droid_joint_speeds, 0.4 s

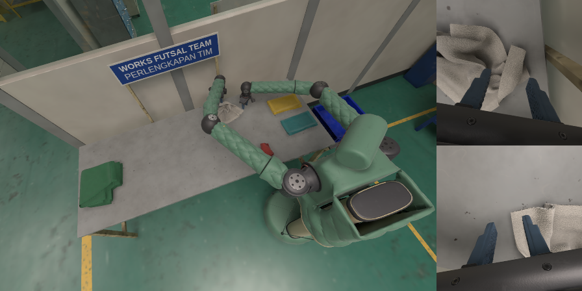R joints 81 8 -90 70 83 -84 29, 877 159 872, -1 3 -100, -56 83 3, 38. L joints 97 34 -114 65 104 -73 -88, 998 319 906, 2 -1 -100, 89 -45 2, 52. Torso joints 660. Base. Camera -75 601 2160, 46 -7 -88, -33 -94 -9

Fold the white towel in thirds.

[-0.04, -0.11, 0.03, -0.18, 0.02, 0.00, 0.02, 0.65, -0.08, -0.06, 0.04, -0.21, 0.03, -0.05, -0.18, 0.53, 0.000, 0.000, 0.000, 0.000]
